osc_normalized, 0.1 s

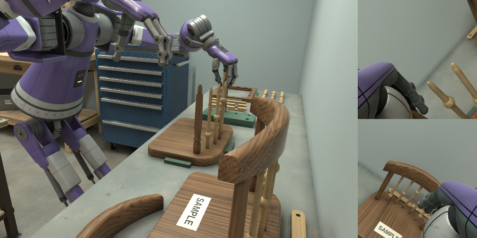R 487 -337 368, 0 0 -100, 100 -1 0, 96, tips 15 -12 123, 21 106 124, 4 106 125, -13 107 122. L 590 102 233, 10 6 -99, -96 28 -8, 10, tips 15 -29 124, 24 -53 125, 6 -55 127, -10 -38 58. Base. Camera 761 -858 448, -31 88 -35, 94 34 2

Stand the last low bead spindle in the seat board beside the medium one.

[0.000, 0.000, 0.000, 0.000, 0.000, 0.000, -1.00, 0.000, 0.000, 0.000, 0.000, 0.000, 0.000, 0.000, 0.000, 0.000, 0.000, 0.000, 0.000, 0.000, 0.000, 0.000, 0.000, 0.000, 0.000, 0.73, -0.007, 0.002, -0.002, 0.000, 0.007, 0.000, 0.000, 0.000, 0.000, 0.000, 0.000, 0.000, 0.000, 0.000, 0.000]
